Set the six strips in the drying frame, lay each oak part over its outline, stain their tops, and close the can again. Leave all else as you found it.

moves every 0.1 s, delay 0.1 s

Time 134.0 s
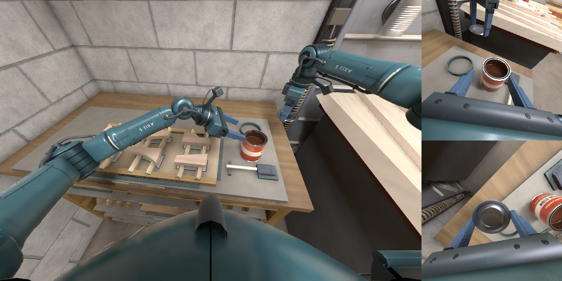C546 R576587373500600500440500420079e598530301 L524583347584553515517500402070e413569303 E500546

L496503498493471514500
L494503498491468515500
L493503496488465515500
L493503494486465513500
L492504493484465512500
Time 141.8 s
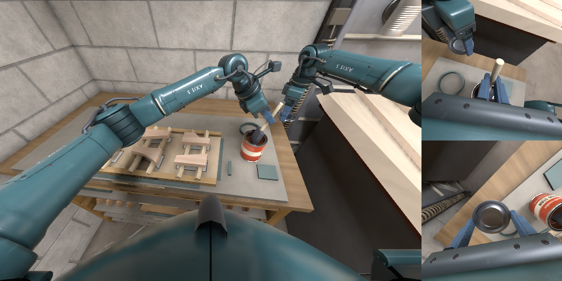C546 R575587372500600500440500420079e598529301 L548573345567574498496500400010e446550314 E500546

L499515500
L500504500
L500500500
hold
hold
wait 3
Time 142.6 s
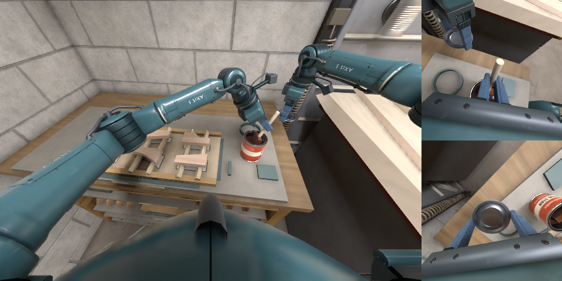C546 R575587372500600500440500420079e598529301 L548578345567574498496500400010e445555313 E500546

L499500500
hold
L500500500
hold
L500494500
L500483500
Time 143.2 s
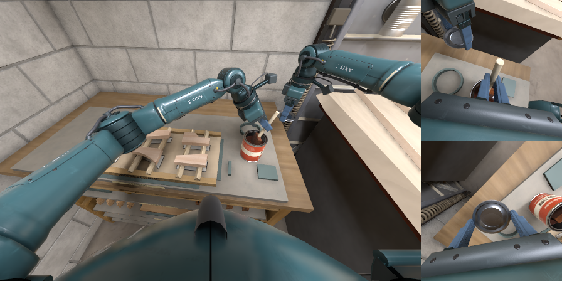C546 R575587372500600500440500420079e598529301 L548578345567574498496500400010e445555313 E500546

L500470500
L500460500
L493461502500500502500
L482472505500501505500
L466490509500502510500
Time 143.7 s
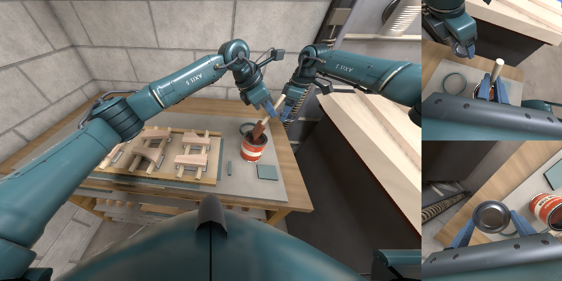C546 R575587373500600500440500420079e598529301 L547562345566575498496501400010e446545315 E500546

L450508513500502514500
L440519515501503517500
L437524516501503518500
L438525516501503518500
L438526516501503518500
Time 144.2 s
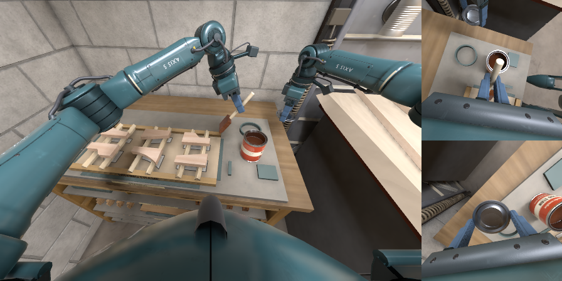C546 R575587372500600500440500420079e598529301 L520566352544590497492500400010e435540315 E500546

L444525514501503516500
L454524511501502514500
L469523508501501510500
L484522504501501505500
L496519501
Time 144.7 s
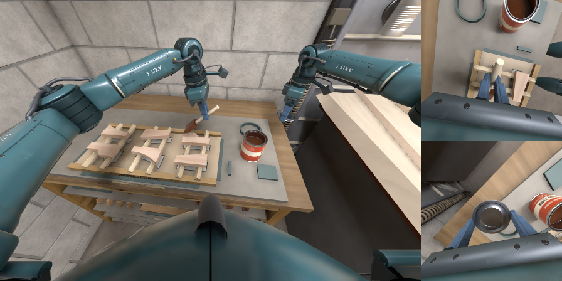C546 R575587372500600500440500420079e598529301 L493579360519598497488500401010e425540314 E500546

L503516500
L512512498
L523506496
L530501495
L532499494
